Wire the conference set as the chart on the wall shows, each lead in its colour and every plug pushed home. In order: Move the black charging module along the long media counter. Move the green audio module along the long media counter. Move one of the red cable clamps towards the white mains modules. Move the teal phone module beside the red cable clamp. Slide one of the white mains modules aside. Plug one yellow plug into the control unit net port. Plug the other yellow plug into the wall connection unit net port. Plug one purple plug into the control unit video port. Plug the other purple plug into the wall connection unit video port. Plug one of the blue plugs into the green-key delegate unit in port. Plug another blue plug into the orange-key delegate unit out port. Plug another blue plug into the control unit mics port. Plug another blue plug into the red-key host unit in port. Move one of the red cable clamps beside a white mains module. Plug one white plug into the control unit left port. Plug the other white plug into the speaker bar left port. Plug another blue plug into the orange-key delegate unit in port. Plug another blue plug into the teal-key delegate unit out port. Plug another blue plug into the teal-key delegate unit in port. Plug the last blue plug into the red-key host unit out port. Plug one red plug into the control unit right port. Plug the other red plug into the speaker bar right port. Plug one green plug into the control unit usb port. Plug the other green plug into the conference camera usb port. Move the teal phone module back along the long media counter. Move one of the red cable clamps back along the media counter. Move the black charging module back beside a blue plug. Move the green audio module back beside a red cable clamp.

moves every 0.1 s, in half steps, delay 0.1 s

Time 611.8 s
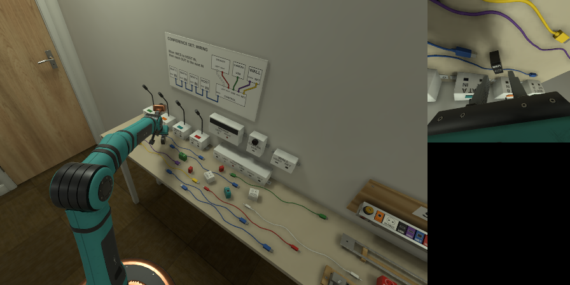C541 R434702502500582557400500501040

hold
R500510506
R501524515
R503542518
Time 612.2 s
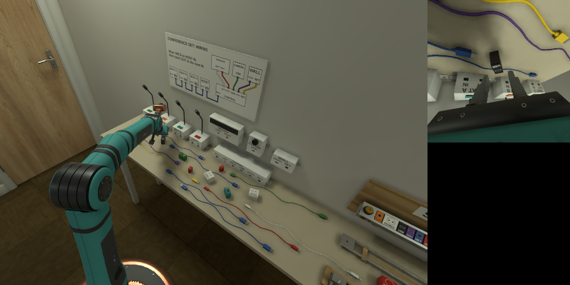C541 R434702503500582558400500501040

R503552516
R501548509
R501538503
R500526500
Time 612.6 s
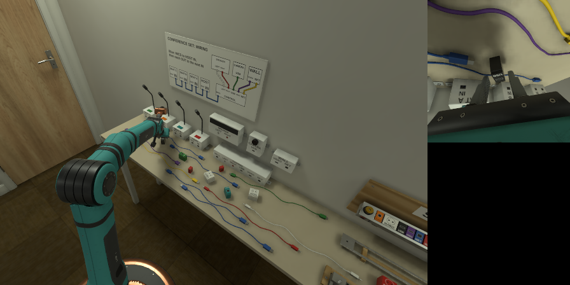C541 R435711505500582558400500501040

hold
R499506497
hold
R499498497500500500460
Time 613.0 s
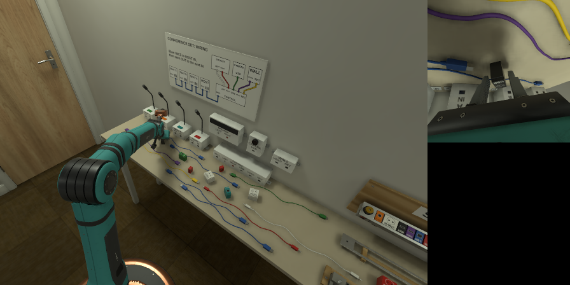C541 R435713505500582557400500501040

hold
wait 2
R501494498
R501480496
R498462493
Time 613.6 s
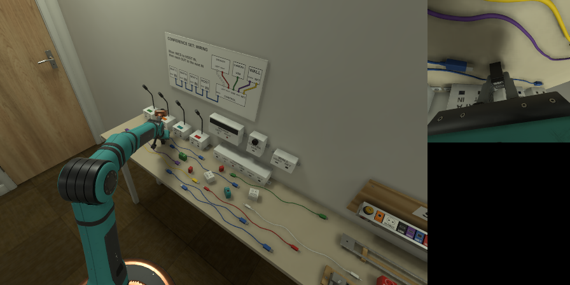C541 R434713505500582557400500501022

R487440487
R469428484
R434438491
R398458505
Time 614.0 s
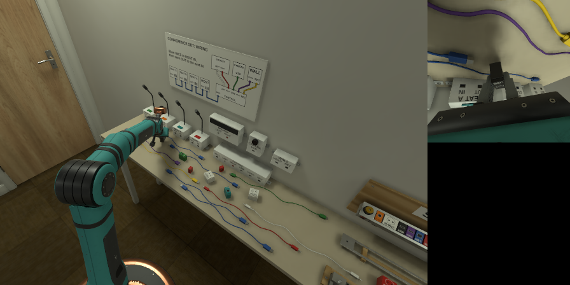C541 R433707504500582557400500501022

R370480519
R355494527
R352498528
R351496525
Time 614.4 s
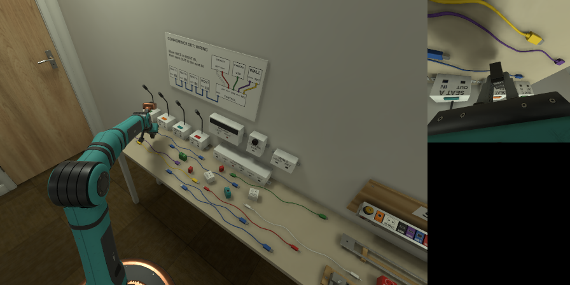C541 R416702506501582557400500501022

R351496525
R350496527
R350496527
R350496527
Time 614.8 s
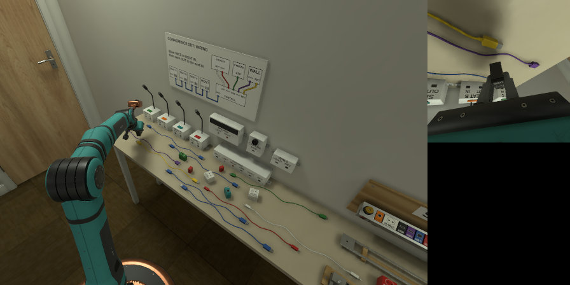C541 R394702511501582557400500501022

R350498527
R350496527
R352500530
R360506530
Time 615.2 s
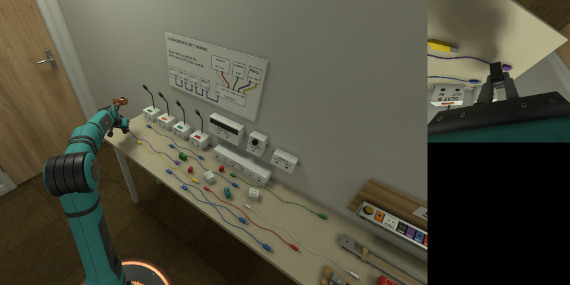C541 R371702515501582557400500501022

R393532533
R434554529
R470558522
R490546511
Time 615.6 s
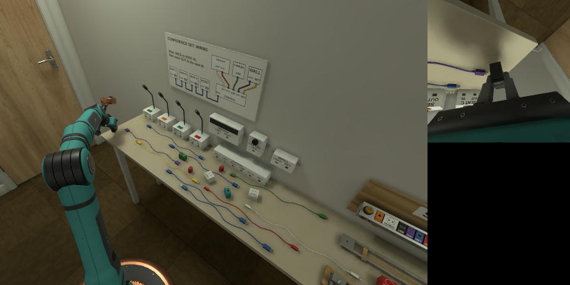C541 R353706520501582557400500501022

R497528503
R499516497
R501510498
R501506498
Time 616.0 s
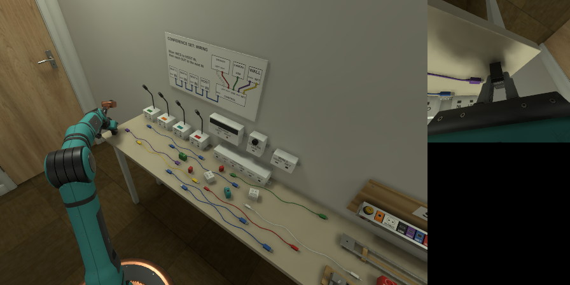C541 R352712522500582557400500501022

hold
hold
hold
R499498497500500500515
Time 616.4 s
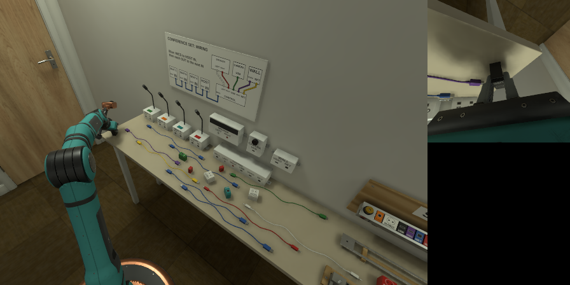C541 R352713522500582557400500501022

hold
hold
hold
R499486496
R501470490
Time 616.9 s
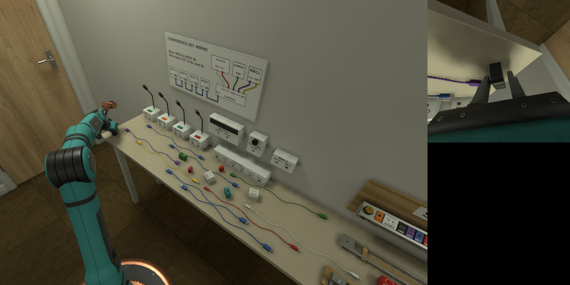C541 R352713522500582557400500501037

R512450481
R532432466500504500500
R564432451500508500500
R597448441500514500500
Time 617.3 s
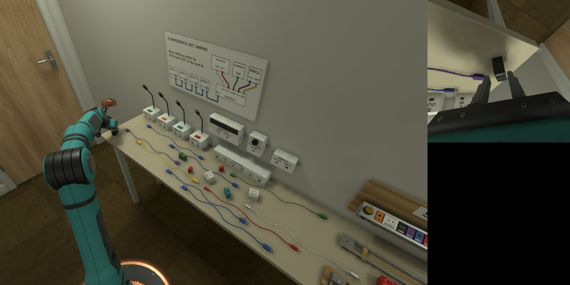C541 R354707519501582557400500501037

R623470437501518498500
R639488434501522498500
R644494433501522498526
R646496432500522500500
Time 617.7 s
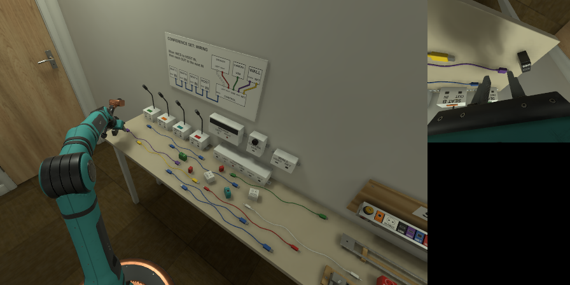C541 R372702510506582557401500510037

R646496432500522500500
R646498432498522499500
R646498432499524497500
R646498432499524497500
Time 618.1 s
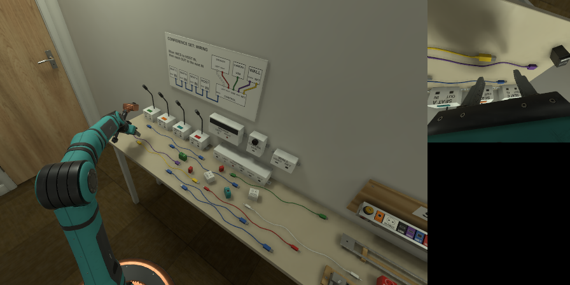C541 R394702500512582556402499522063

R646496432501522498500
R646496432500522500500
R646496432500522500500
R646496432498522499500
